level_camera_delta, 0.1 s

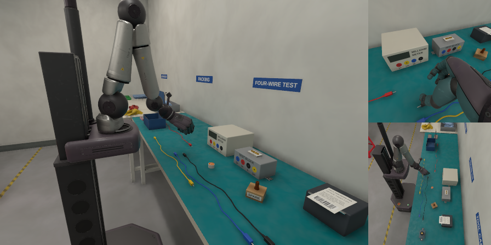R 15 293 886, 17 82 54, 95 0 -30, 25, tips 15 17 124, 15 70 125, 6 44 75, -10 40 66, -22 39 60. Base. Camera 444, 0 27 96, 100 -1 0

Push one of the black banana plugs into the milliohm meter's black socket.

R503515492500478500491t500509500i500497500m499500501r500500500l500500500 B500500500
